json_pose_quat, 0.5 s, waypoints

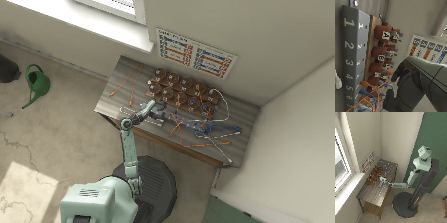R 555 1 129, 25 -90 -36, 97 23 10, 12, tips 23 34 129, 23 79 131, 8 52 89, -13 48 79. Base. Camera 231 -148 1519, 22 10 -97, 38 -92 0
{"arm": {"position": [0.555, 0.001, 0.129], "rotation": [0.468, 0.534, 0.630, -0.315], "gripper": 0.012, "thumb": [0.023, 0.034, 0.129], "index": [0.023, 0.079, 0.131], "middle": [0.008, 0.052, 0.089], "ring": [-0.013, 0.048, 0.079]}, "base": [0.000, 0.000, 0.000]}

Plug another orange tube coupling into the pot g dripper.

{"arm": {"position": [0.576, -0.085, 0.161], "rotation": [0.449, 0.746, 0.447, -0.206], "gripper": 0.013}}
